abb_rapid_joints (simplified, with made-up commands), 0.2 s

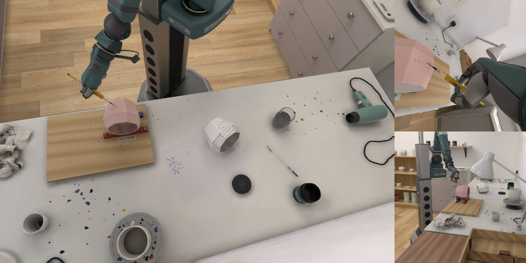R joints 92 22 125 -18 -25, 38 -549 195, -27 -28 -92, 31 -93 20, 3, tips 18 31 106, 19 55 108, 6 42 69. Torso joints 609. Base. Camera 514 -713 891, -15 37 -91, 78 61 12
MoveAbsJ [92.2,21.9,124.6,-18.5,-25.3], v10, fine, tool0;
g_MoveTo 3.1;
Set_thumb [18.1,30.5,106.2];
Set_index [18.9,55.0,107.6];
Set_middle [5.8,42.2,69.0];
Set_torso [609.5];
Set_base [0.0,0.0,0.0];

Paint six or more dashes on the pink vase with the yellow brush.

MoveAbsJ [92.9,22.6,124.7,-19.3,-25.2], v50, fine, tool0;
g_MoveTo 1.4;
Set_thumb [17.9,32.0,105.7];
Set_index [19.2,52.9,106.5];
Set_middle [5.7,42.3,69.3];
Set_base [-0.3,0.0,0.0];
